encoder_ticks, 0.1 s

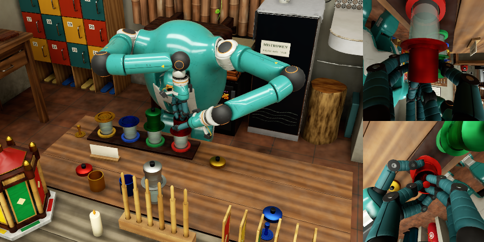R joints 122 22 -69 98 96 -95 -120, 372 114 922, 1 0 -100, -73 -68 -1, 2, tips 0 -8 144, 12 13 146, -12 10 145. L joints 88 84 -71 116 -33 58 2, 370 112 886, -35 -77 -54, 90 -43 1, 48, tips 0 33 145, 12 -33 146, -12 -32 146. Torso joints 384. Base. Camera 1580 525 1723, -80 -27 -54, -31 95 -2
3438,2302,1265,3160,3140,962,677,2,0,-8,144,12,13,146,-12,10,145,3045,3001,1236,3370,1669,2704,2076,48,0,33,145,12,-33,146,-12,-32,146,384,0,0,2048

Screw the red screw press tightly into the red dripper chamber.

3442,2308,1261,3163,3143,966,985,0,0,9,135,12,-3,139,-12,-2,140,3044,3001,1236,3370,1668,2701,2073,34,0,3,134,12,-8,139,-12,-7,139,384,0,0,2048
